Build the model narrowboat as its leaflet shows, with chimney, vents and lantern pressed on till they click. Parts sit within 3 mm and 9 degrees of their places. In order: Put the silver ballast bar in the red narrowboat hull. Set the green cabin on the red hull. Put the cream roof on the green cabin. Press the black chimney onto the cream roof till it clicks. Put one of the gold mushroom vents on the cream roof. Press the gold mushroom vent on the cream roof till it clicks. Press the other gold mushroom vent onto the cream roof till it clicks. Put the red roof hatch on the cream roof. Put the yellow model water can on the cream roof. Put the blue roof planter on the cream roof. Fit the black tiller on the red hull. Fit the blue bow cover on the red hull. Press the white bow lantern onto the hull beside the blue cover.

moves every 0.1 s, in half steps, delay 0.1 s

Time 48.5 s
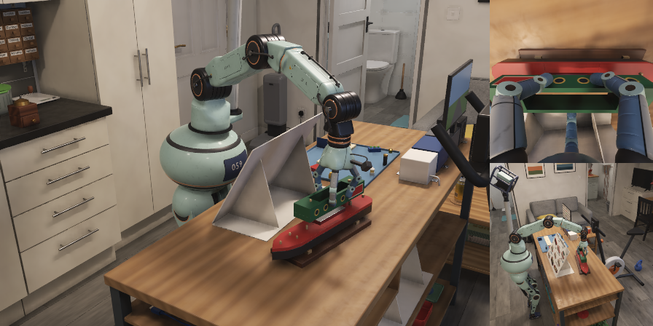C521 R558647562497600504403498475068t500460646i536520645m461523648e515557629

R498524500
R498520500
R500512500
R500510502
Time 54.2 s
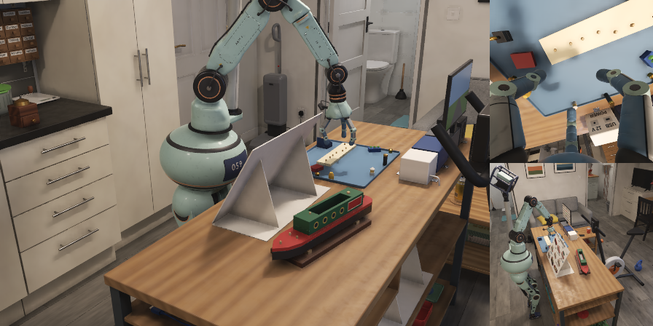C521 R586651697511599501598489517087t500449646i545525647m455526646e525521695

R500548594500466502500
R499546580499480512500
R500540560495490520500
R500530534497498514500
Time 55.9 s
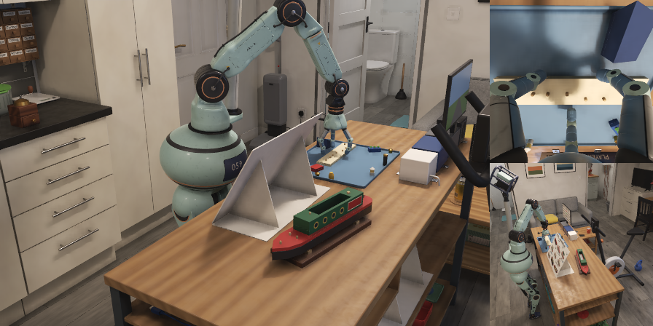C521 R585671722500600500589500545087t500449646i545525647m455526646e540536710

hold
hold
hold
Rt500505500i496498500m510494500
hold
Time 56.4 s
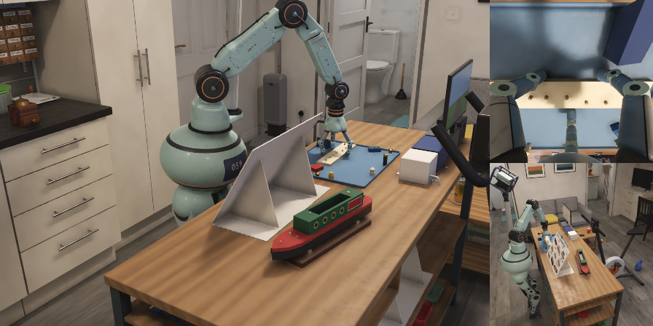C521 R585672722500600500589500545087t500449646i545525647m456526646e540536710

hold
Rt500503501i497499500m510493500
Rt500505501i495499500
Rt500506501i494499499m510493499
Rt500507500i492499499
Rt500508499i491500499
Rt500507498
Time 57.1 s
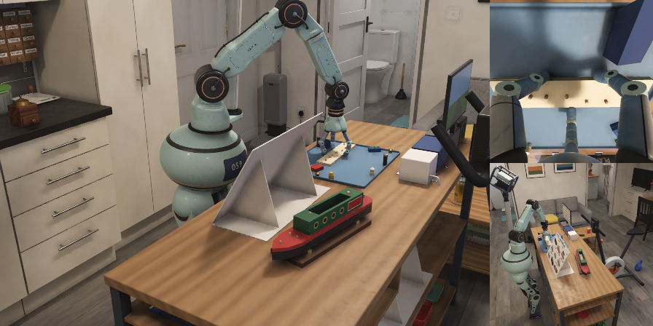C521 R585672722500600500589500545076t500454647i540523646m460523647e540536710

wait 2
R500494500
R500486500
R500476500
R500472500
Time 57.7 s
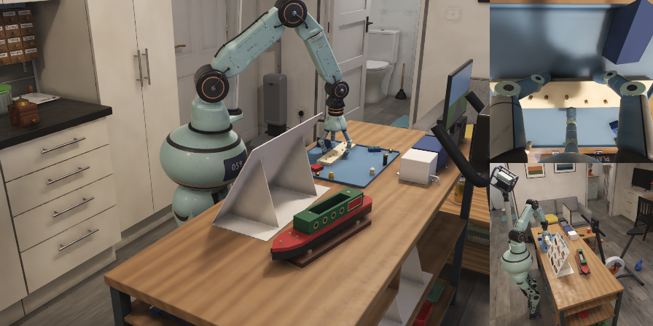C521 R585671722500600500589500545076t500455646i540523646m459523648e539535710

R500480500
R500492500
hold
hold
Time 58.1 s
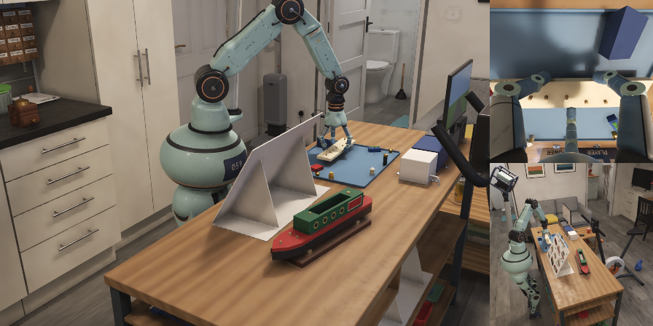C521 R585667722500600500589500545075t500456646i540523646m459523648e537533709

R503488490
R506474476
R511458457
R516448439500502500500
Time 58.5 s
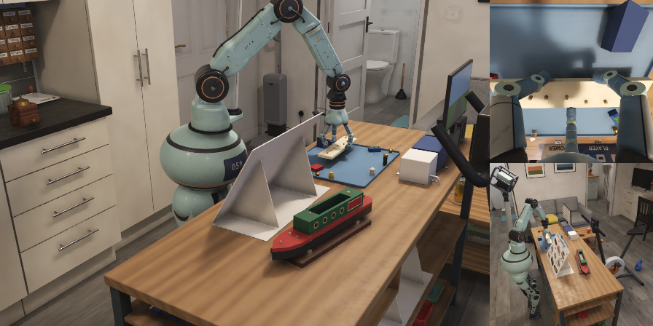C521 R586663719500600500589500546075t500456646i540523646m459523648e536531708

R517440421
R516438403498502500500
R513444391498504500500
R509452386500506500500
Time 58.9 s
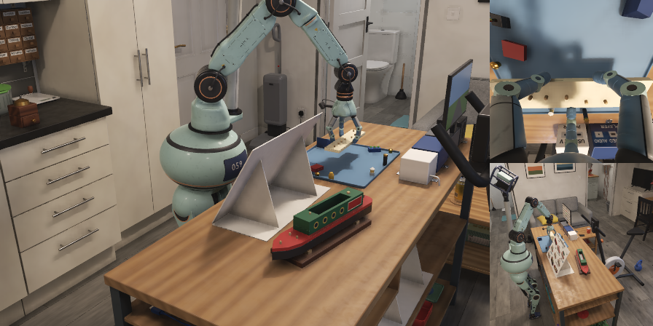C521 R590649697500600500590499544075t500456646i539523646m459523648e529524696

R506458382500506500500
R502464380498506500500
R500468380498506500500
R500468380498506500500
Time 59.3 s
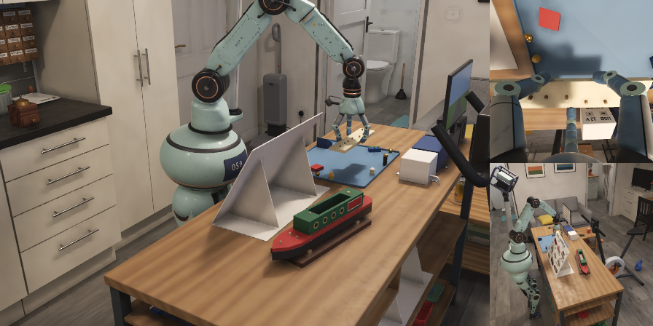C521 R591641671501600501592499539075t500456646i539523646m459523648e525523685

R500470380498504500500
R498474380498506500500
R496476377498506500500
R494476379496506498500
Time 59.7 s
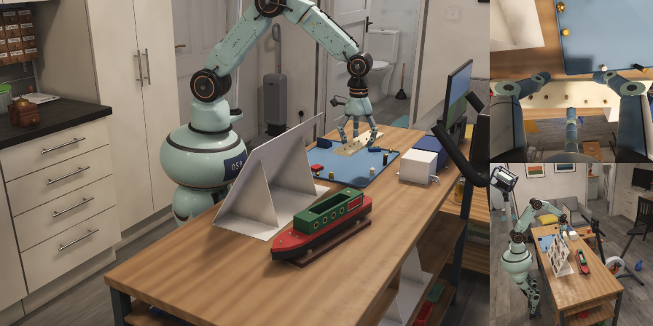C521 R591635647501600501593499536075t500456646i539523646m459523648e523524677

R490476379489506487500
R484480381482506475500
R476482380472506466500
R470484382464506464500
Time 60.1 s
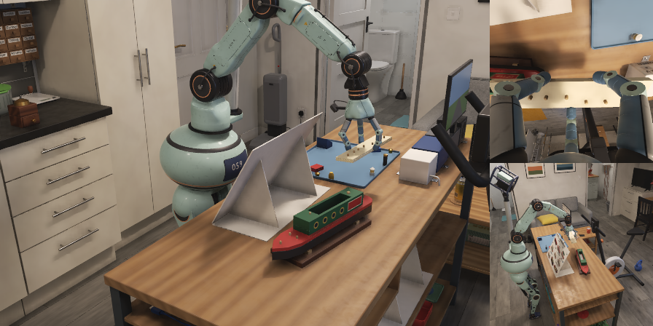C521 R588631621513599492594490532075t500456646i539523646m459523648e519524668

R457492389466508470500
R443500396471508480500
R430508401484508495500
R424516407499506512500
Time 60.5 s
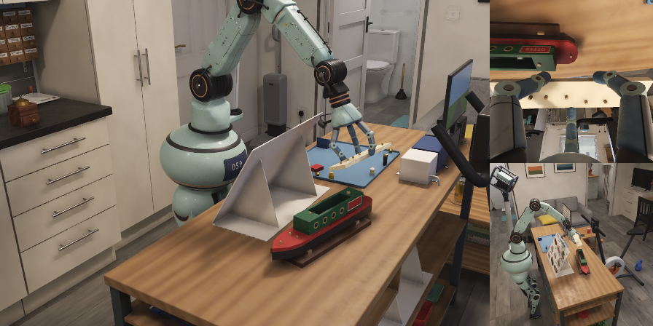C521 R578629596530591470593479531075t500456646i539523646m459523648e510520664

R424522409514506525500
R431522413524506530500
R439522420530502528500
R448520431531500522500
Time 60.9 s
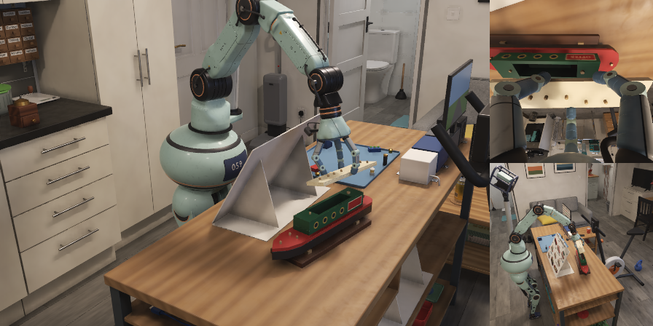C521 R560635575510598485596494526075t500456646i539523646m459523648e510531646

R463518448525500514500
R472516464517500509500
R485516481510500505500
R495518492
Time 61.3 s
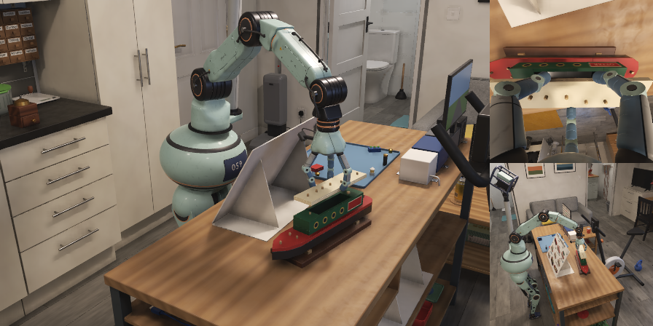C521 R554638566502600500597498525075t500456646i539523646m459523648e510543636

hold
hold
hold
R500500500
R500502500
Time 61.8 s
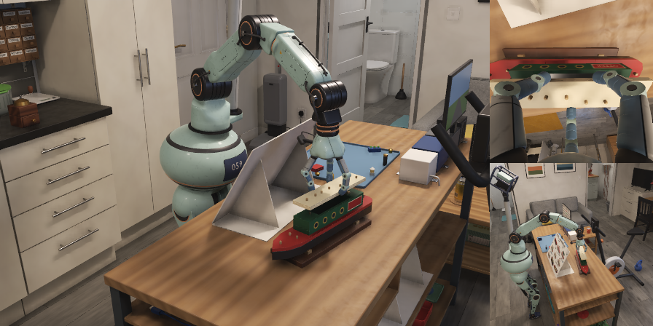C521 R554640566502600500597498525075t500456646i539523646m459523648e511544635

R500506502
R500510502
R498524500
R498536500
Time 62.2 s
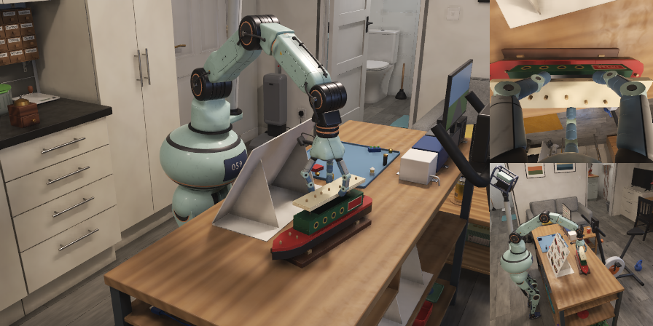C521 R554641566502600500597498525075t500456646i539523646m459523648e511544635

R500528500
R500518500
R500510500
R500508502
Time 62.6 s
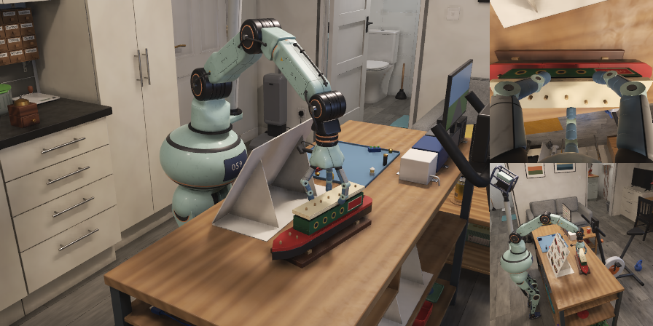C521 R554648566502600500597498525075t500456646i539523646m459523648e512547633

R500508500
R500506500
hold
hold
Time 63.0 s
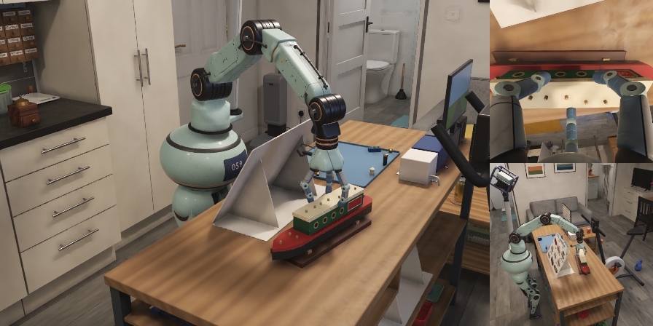C521 R554649566502600500597498525076t500455646i540523646m459523648e512547633

R500502500t500498500i501500500m506496499
Rt500499500i501500500m501500500
R500502500500500502500t500498500i502501500m498501500
Rt500497500i503503500m496502500
Rt500492500i505504500m494503500
Rm496503499
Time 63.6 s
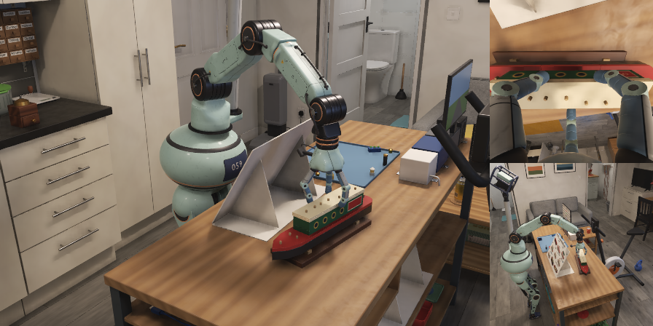C521 R554649566502600499597499525082t500452646i542524646m456525648e512547633

Rt500496500m499501499
hold
R500496500
R500492500
R500488500
